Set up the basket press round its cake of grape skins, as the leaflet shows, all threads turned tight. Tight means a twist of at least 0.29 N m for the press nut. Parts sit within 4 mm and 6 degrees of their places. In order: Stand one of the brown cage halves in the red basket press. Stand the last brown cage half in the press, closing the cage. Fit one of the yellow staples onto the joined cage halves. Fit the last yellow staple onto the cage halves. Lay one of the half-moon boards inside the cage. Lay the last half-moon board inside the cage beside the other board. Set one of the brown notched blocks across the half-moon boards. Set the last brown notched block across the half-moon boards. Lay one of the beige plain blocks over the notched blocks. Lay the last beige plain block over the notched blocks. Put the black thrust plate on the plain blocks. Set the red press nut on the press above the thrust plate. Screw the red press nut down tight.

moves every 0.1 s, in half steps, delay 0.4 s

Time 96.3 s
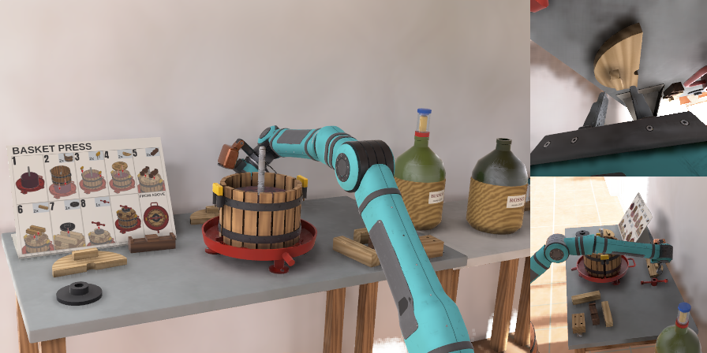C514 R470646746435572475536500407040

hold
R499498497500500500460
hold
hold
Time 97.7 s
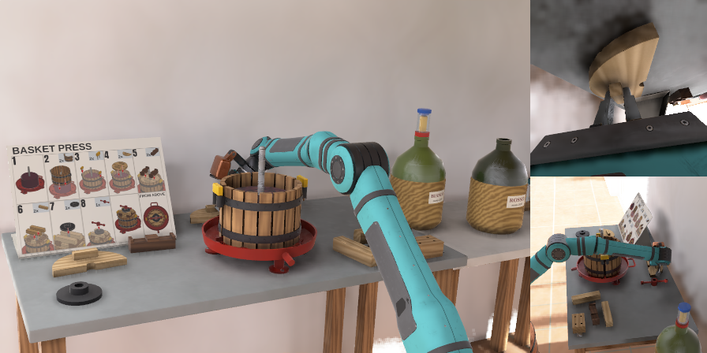C514 R465653744435572475536500407018

R538374422500496500500
R540376419
R541378417500496500500
R543380414500494500500
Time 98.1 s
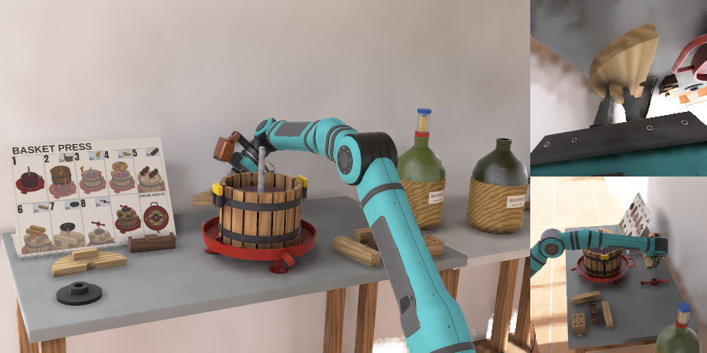C514 R469633736435572475536500407018

R543386407500492500500
R546400398500492500500
R551416385500492500500
R554438375500494500500
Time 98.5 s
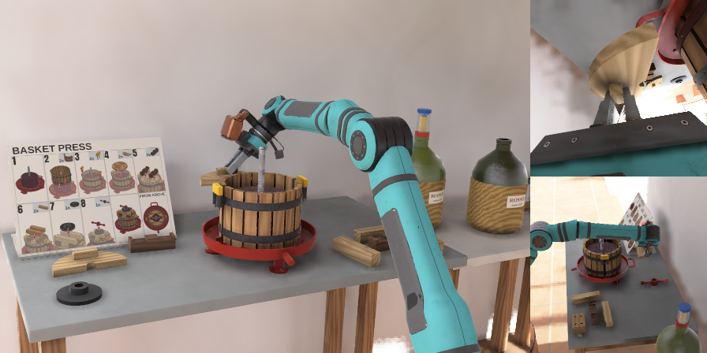C514 R474617726435572474537500407018

R554458369500494500500
R552480372
R547498383
R538516410
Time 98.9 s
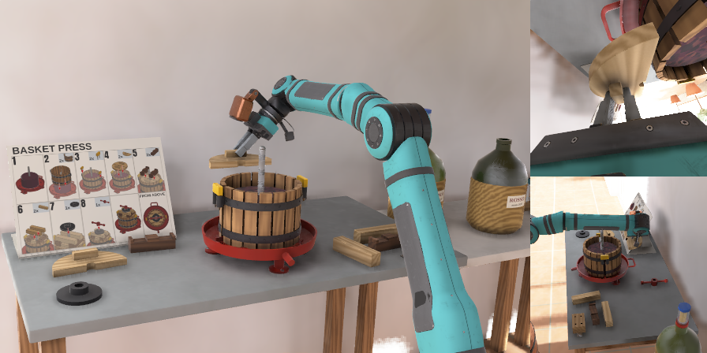C514 R481601711436572472541500409017

R525528437
R514524465
R507514481
hold
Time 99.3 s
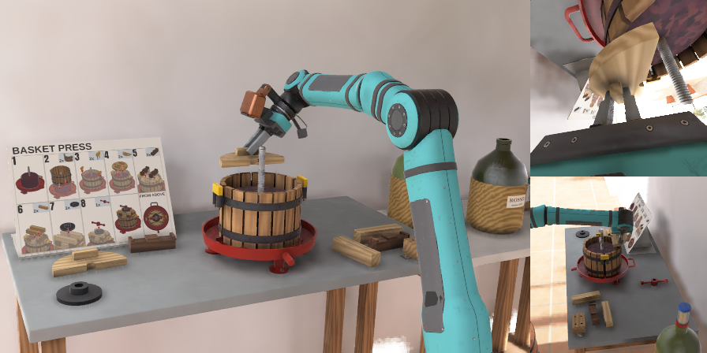C514 R490597689437572470543501410017

hold
R501498498
hold
hold
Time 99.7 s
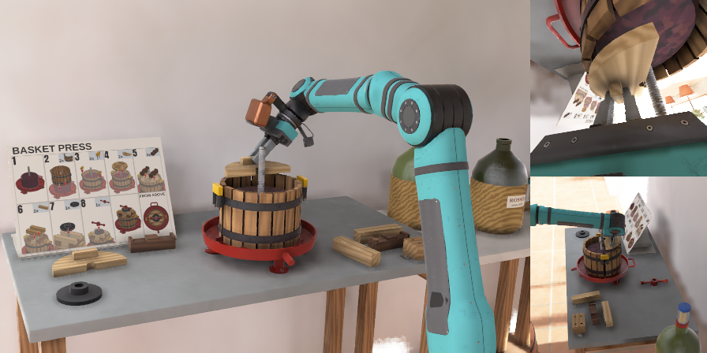C514 R493600684437572470543500410017

hold
R503508493
R505518489
R505530489
R503538493
R500542496
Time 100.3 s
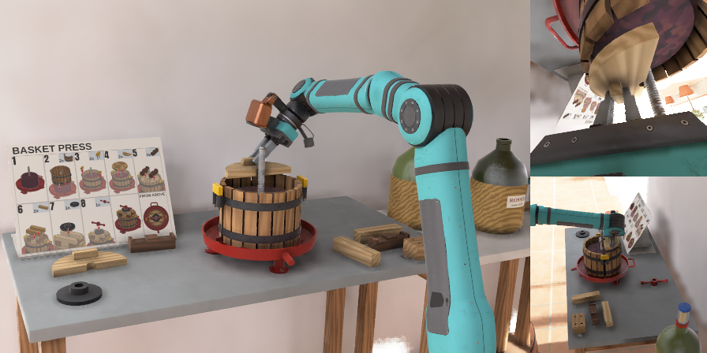C514 R493601683437572470543500410017

R499542497
R499540497
R501534498
R501522498
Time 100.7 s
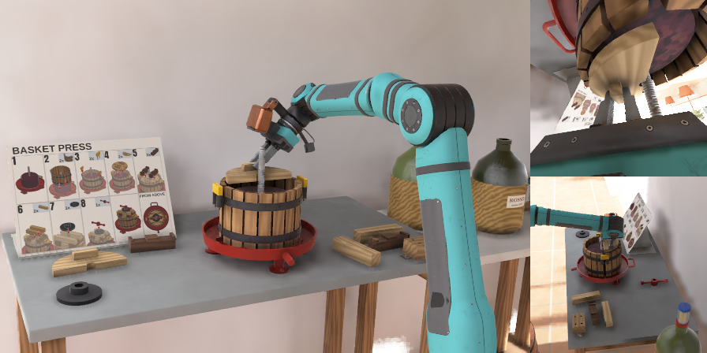C514 R493605682437572470543500410017

hold
hold
hold
R501498498500500500510
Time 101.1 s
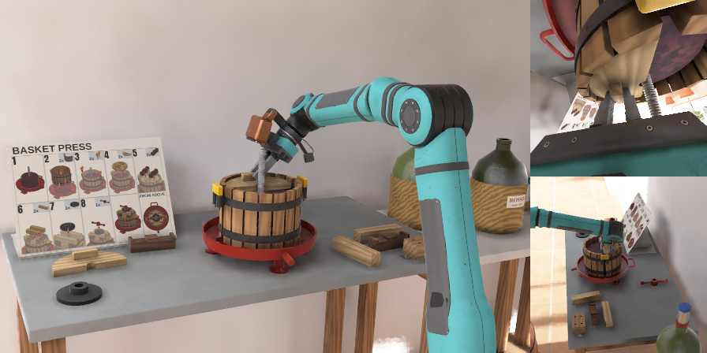C514 R493612682437572470543500410017

hold
hold
hold
R501494498
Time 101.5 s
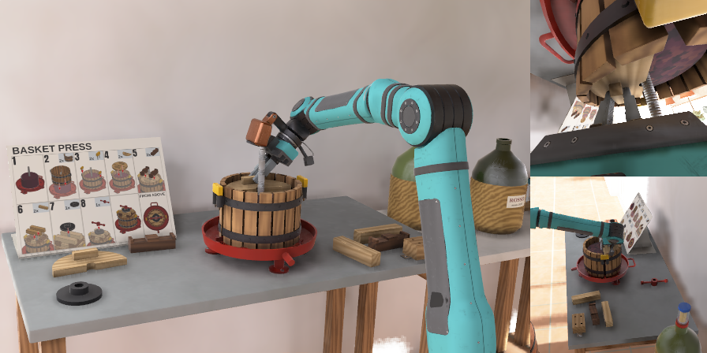C514 R493613682437572470543500410018

R504476500
R507456503500500500504
R501440507
R487436509500498500504
R455442512
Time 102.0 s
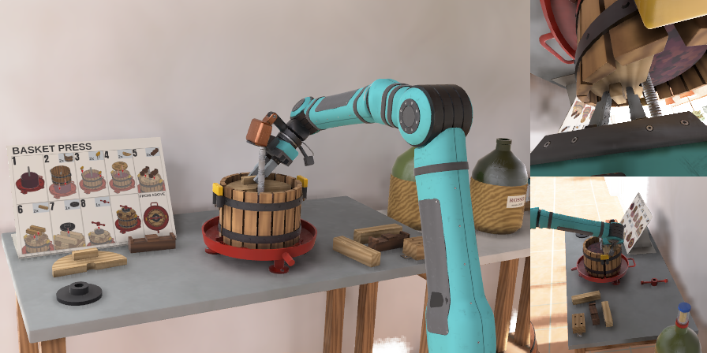C514 R493613682437572470543500410028

R420452510500496500504
R387466499500496500500
R367478484500496500500
R359492468500494500500
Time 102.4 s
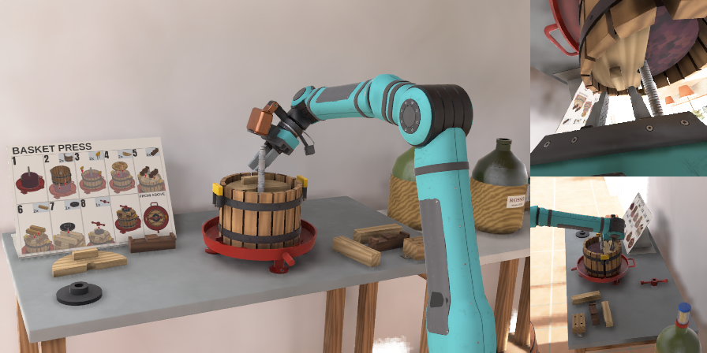C514 R492604684437572470544500410036

R360502454
R362514445502494501500
R365524438
R368536437501496503500
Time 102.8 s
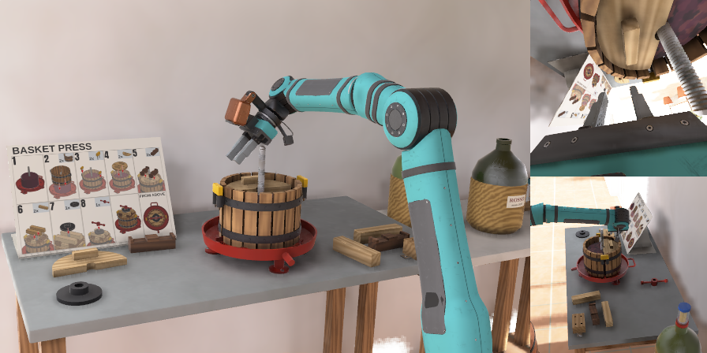C514 R476600684438572468545499411040

R372546438499496502500
R376556439499496502500
R379560437500496500500
R383568439
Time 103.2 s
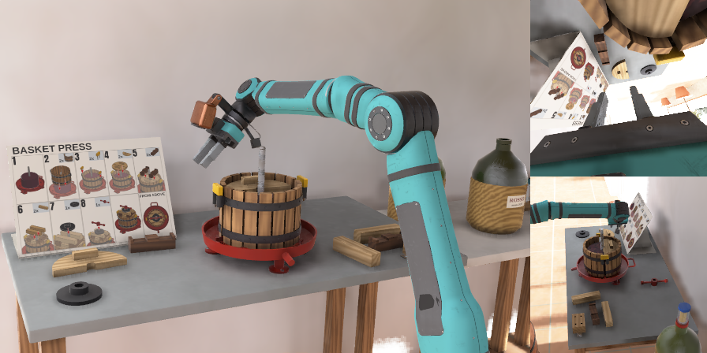C514 R452603675440572467548500412040

R385572439
R388576442499498502500
R390578443
R392582444499498502500
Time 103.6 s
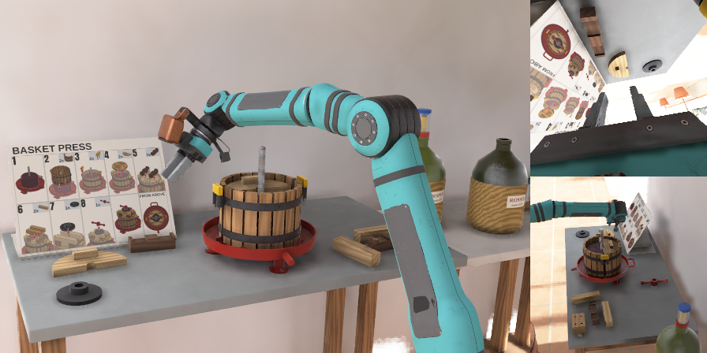C514 R433613665440572465550500413040

R393582444502498501500
R403582448502498501500
R414576453
R432566462
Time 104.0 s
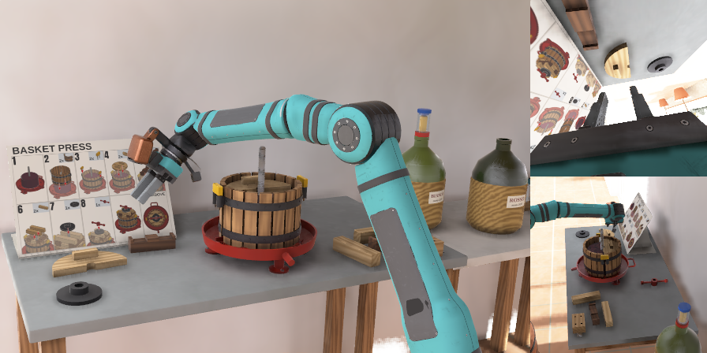C514 R417624658441572464551499414040

R449552472
R469532481
hold
hold
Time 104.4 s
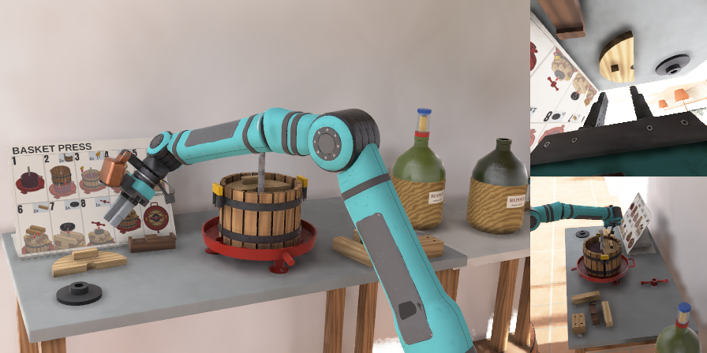C514 R402637650441572464552500414040

hold
R503498499
hold
hold
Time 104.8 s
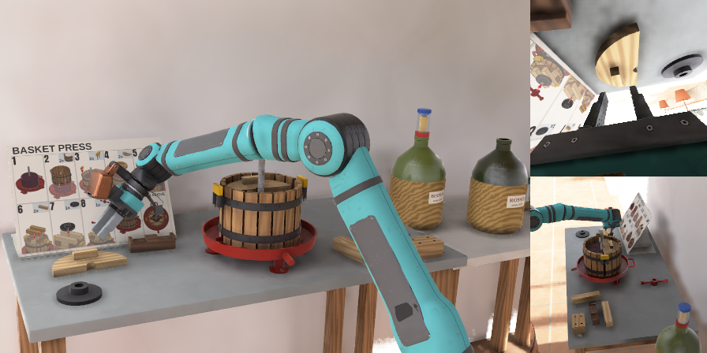C514 R396642647441572464552500414040

hold
R504496500
R505496503
hold
hold
R503496499
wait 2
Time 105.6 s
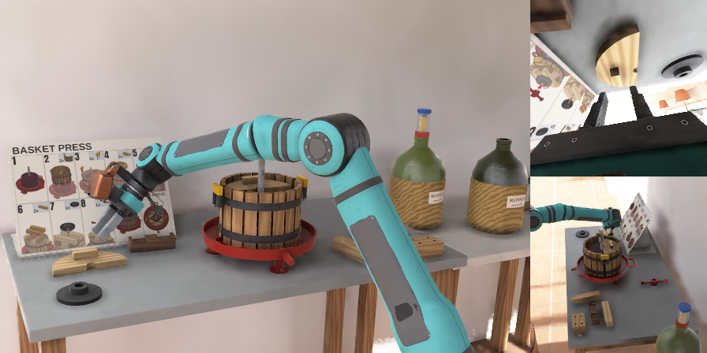C514 R397642647441572464552500414040

R494512494
R486528489500498500500
R475546483
R470552480
R470550480
R475542483
R486528489
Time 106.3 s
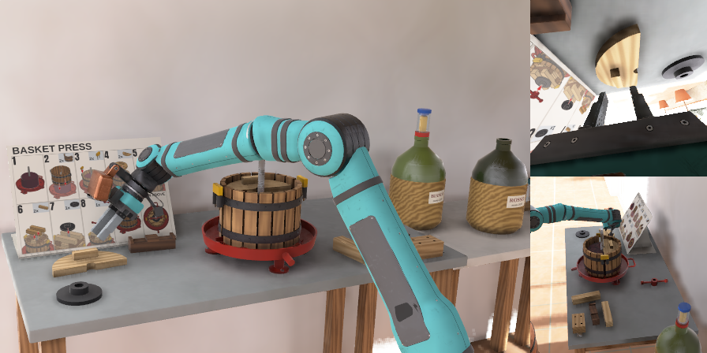C514 R395645646441572464552500415040

hold
hold
R501496498499500502460
hold
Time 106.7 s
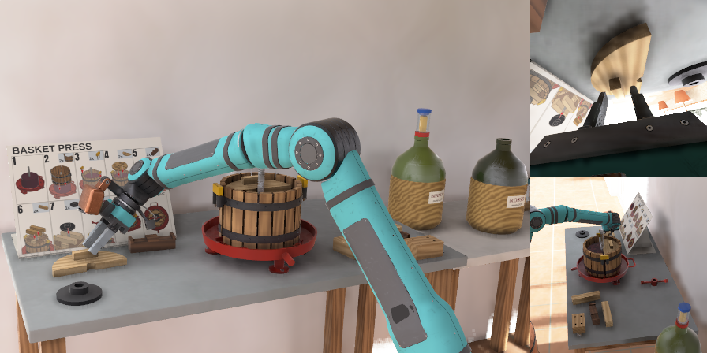C514 R391652644441572464552500415040

hold
R503496499500500500500
hold
hold
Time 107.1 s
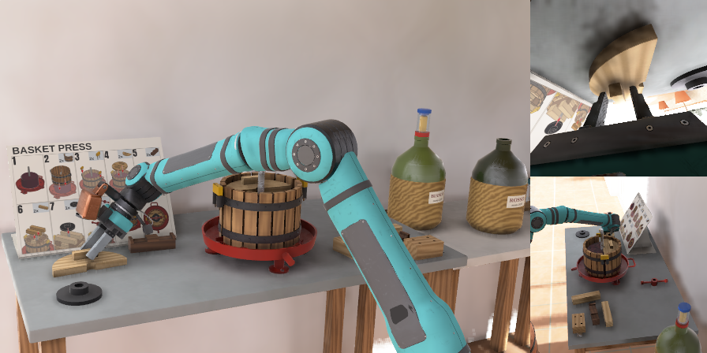C514 R390654643441572464552500415019

hold
R503472499500502500500
R506446499500506500500
R512418496500518500500
R520406494500532500500
R526406492500544500500
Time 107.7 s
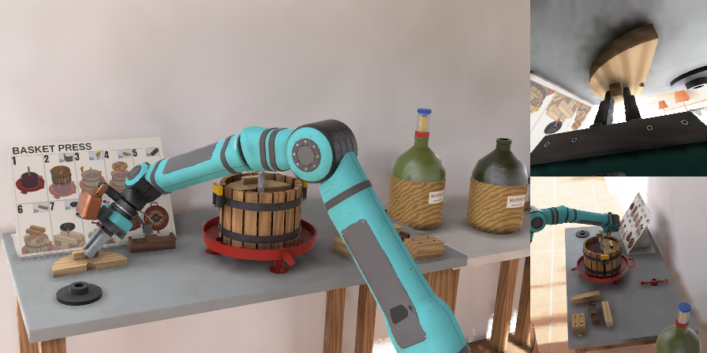C514 R390654643441572464552500415017

R531410491502550501500
R534416491501552503500
R538422490499552502500
R540426492499554502500
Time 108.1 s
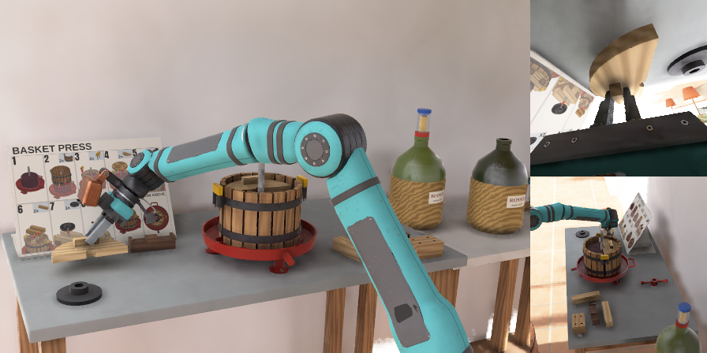C514 R392644642438572470543500410017

R542432492500554500500
R545436494502554500500
R547438493502552500500
R548440493500552500500
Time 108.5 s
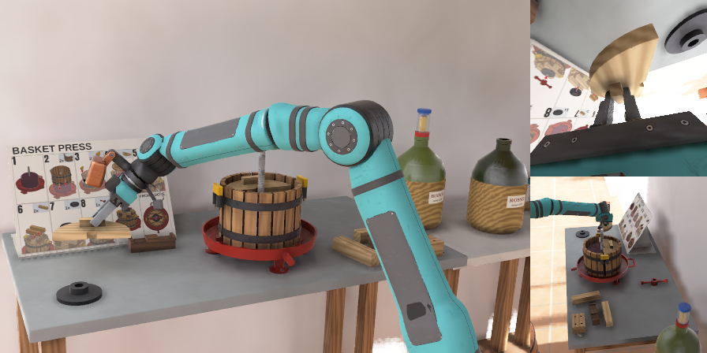C514 R396631641432572488517500401017

R550442494500554502500
R553446492500554502500
R555448491500554502500
R558450492500554500500
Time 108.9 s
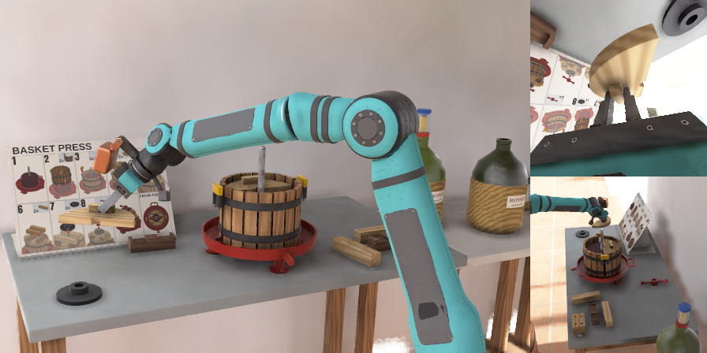C514 R404621640432572511485500401017

R560454494500554500500
R562458495500554500500
R564460496501554502500
R566462494501554502500
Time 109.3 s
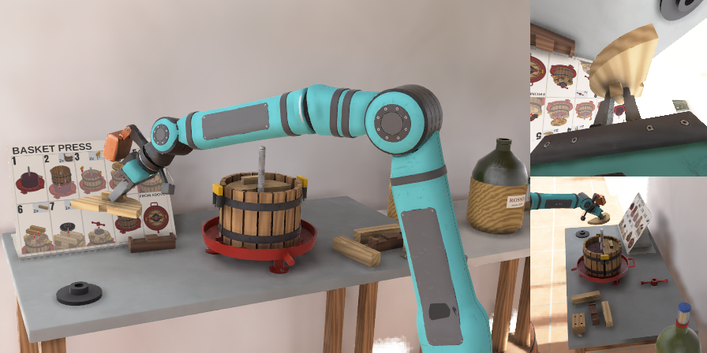C514 R411614639436572527460500408017

R569464495500554500500
R573468494500554500500
R575470495500554500500
R576472493500554500500
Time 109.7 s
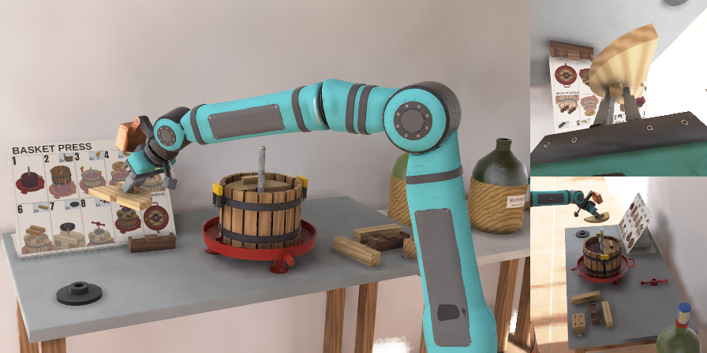C514 R421608638448572546433500425017

R578474495500554500500
R579478495500554500500
R582478495501554498500
R583480495501554498500
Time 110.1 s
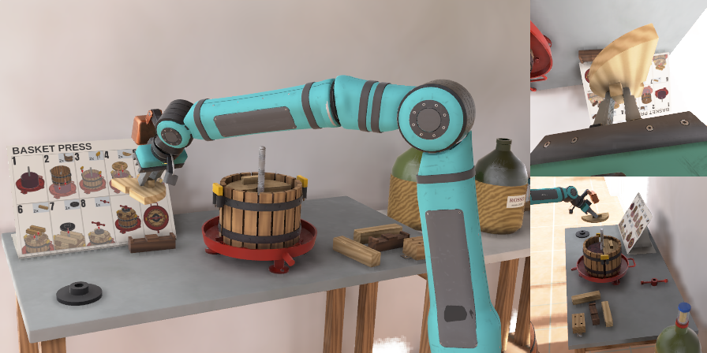C514 R431604637461572558417499444017

R585482494501554498500
R585484494498554499500
R585486495498554500500
R585486495498556500500
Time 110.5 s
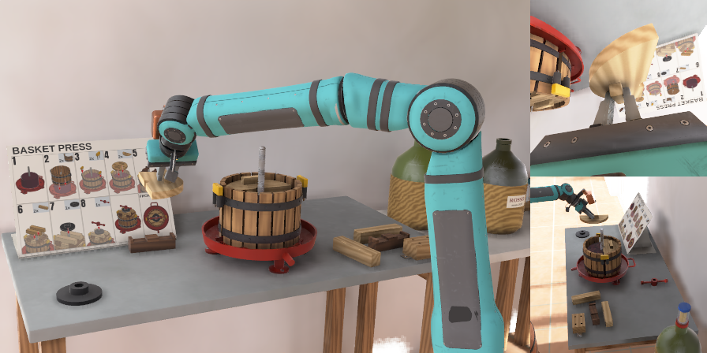C514 R442600637478572566405499470017

R586488495500556498500
R588488495500556498500
R588490496500554498500
R589492497500554498500
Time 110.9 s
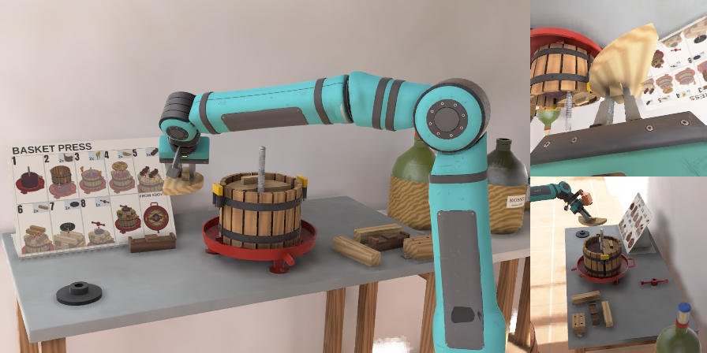C514 R457598636500572569400499501017

R588492499498554499500
R591494503497554499500
R590494505497554499500
R588494508500554500500
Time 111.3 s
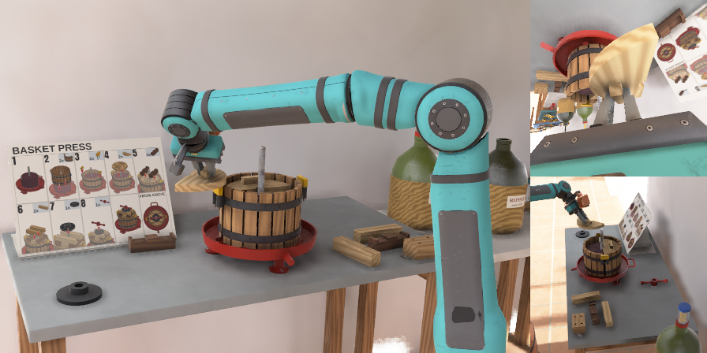C514 R470597636520572567405499530017

R588494512499554498500
R587494521499556498500
R585494530499554498500
R581494545499554499500
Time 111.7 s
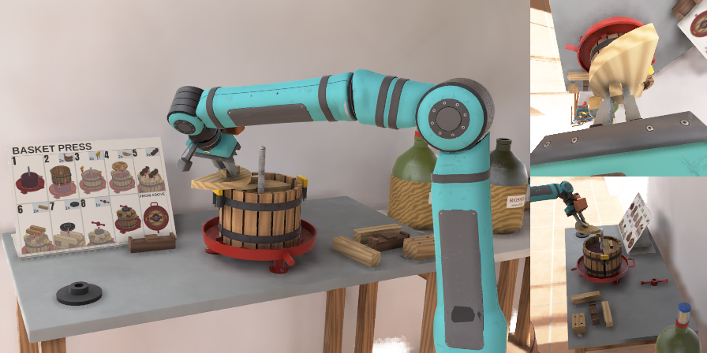C514 R481596636536572559415499553017

R577496562499552499500
R563504581498544499500
R547512592498536499500
R528522583498524499500
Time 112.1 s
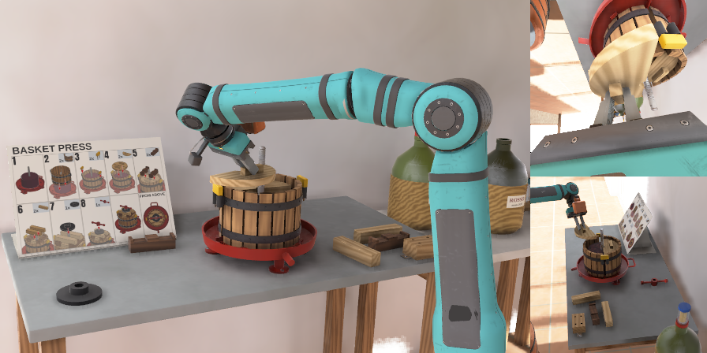C514 R496595641553572545436499577017

R515530563500514500500
R508524538
R503514517
hold
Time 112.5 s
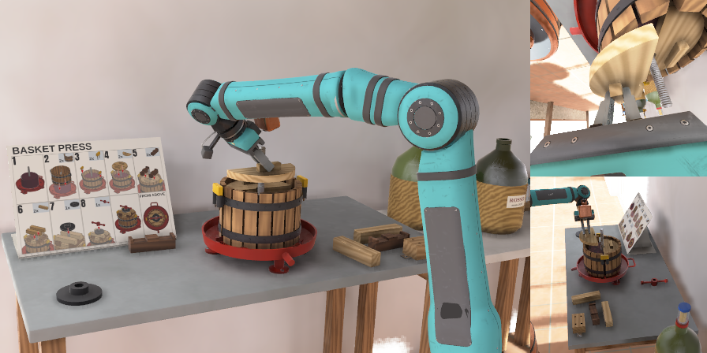C514 R504597654562572532454500589017

hold
hold
hold
hold
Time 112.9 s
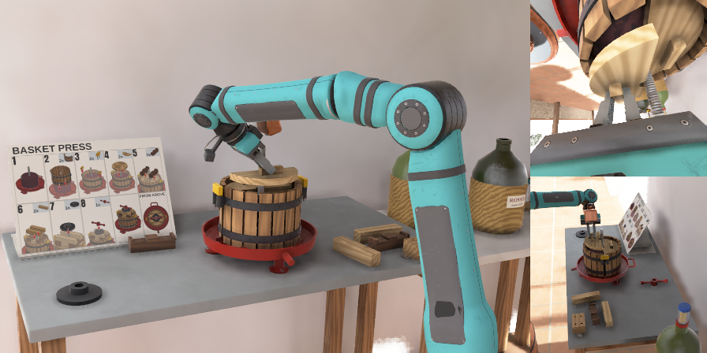C514 R504600659563572530457500590017

R501508503
R500520504
R500532504
R501540503
R502542501
R503544499
R501538498
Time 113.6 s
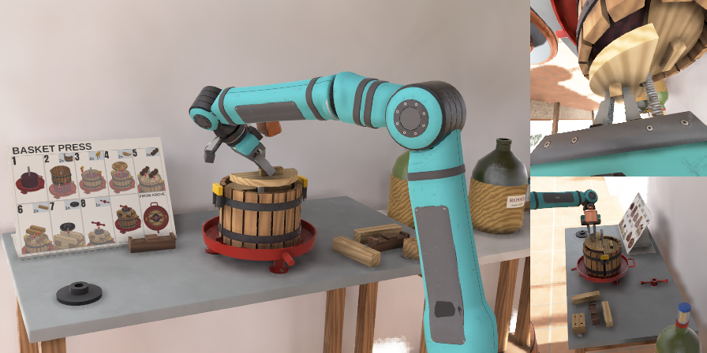C514 R504602659563572530457500590017

R501534498
R501522498
R503510499499500502500
hold
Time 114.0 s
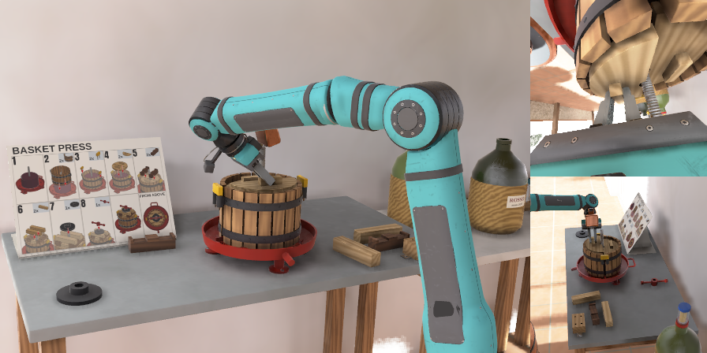C514 R504608660563572530457500590017

hold
hold
hold
R503498499500500500510
